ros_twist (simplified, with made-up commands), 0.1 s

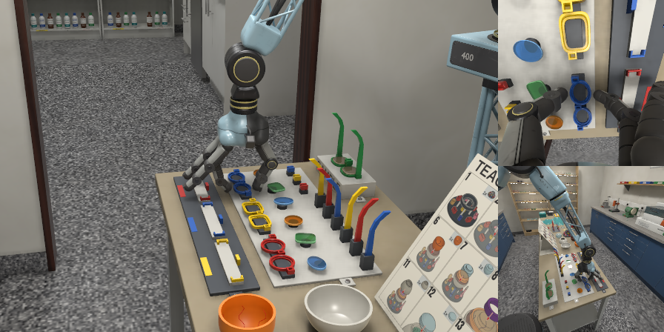R 720 -176 26, 0 0 -100, 92 -39 0, 47, tips 0 -37 176, 30 123 159, 0 33 178, -30 123 159. Base. Camera 1350 908 630, -47 -78 -41, -86 50 3

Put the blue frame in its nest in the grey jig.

twist: {linear: {x: 0.000, y: 0.000, z: 0.000}, angular: {x: 0.00, y: 0.00, z: 0.00}}
gripper: {position: 0.047}
thumb: {thumb_x: 0.000, thumb_y: 0.000, thumb_z: 0.000}
index: {index_x: 0.000, index_y: 0.000, index_z: 0.000}
middle: {middle_x: 0.000, middle_y: 0.000, middle_z: 0.000}
ring: {ring_x: 0.000, ring_y: 0.000, ring_z: 0.000}
cmd_vel: {linear: {x: 0.000, y: 0.000}, angular: {z: 0.00}}
